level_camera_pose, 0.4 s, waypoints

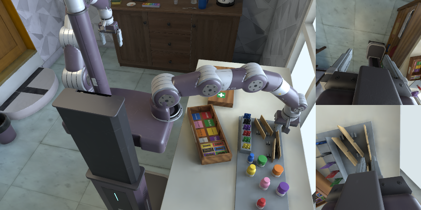R 536 958 727, 4 99 17, 96 1 -27, 19. L -310 707 1197, 0 100 0, 96 0 -28, 94. Base. Camera 1045, -5 72 69, 100 7 0
R634739432504599517596501473019 L423677549500600500596500472094 B500500500

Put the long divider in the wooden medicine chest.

R636738434509593535597501474019
